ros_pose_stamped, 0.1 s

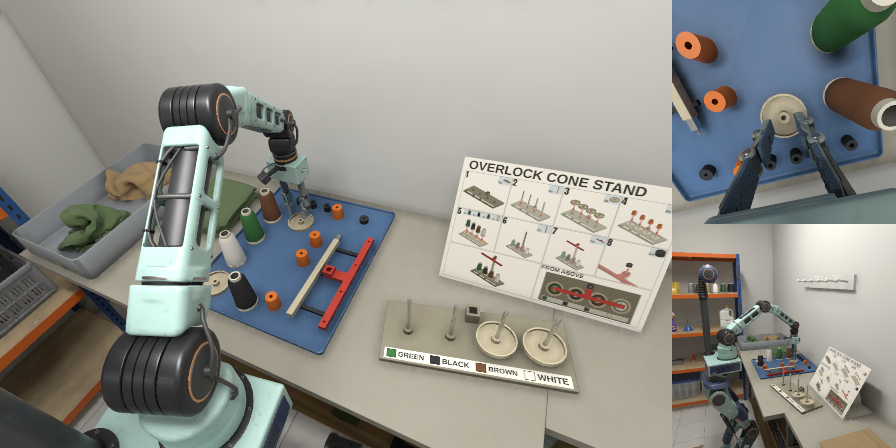R 631 104 61, 0 0 -100, 18 98 0, 34. Base. Camera -94 -318 757, 67 29 -68, 29 -95 -11
pose: {position: {x: 0.6307, y: 0.1039, z: 0.0606}, orientation: {x: -0.089, y: -0.996, z: -0.001, w: 0.001}}
gripper: {position: 0.0339}
base: {forward: 0.0000, left: 0.0000, turn_left: 0.000}

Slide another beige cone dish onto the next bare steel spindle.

pose: {position: {x: 0.6309, y: 0.1032, z: 0.0590}, orientation: {x: -0.089, y: -0.996, z: -0.001, w: 0.000}}
base: {forward: 0.0001, left: 0.0000, turn_left: 0.000}
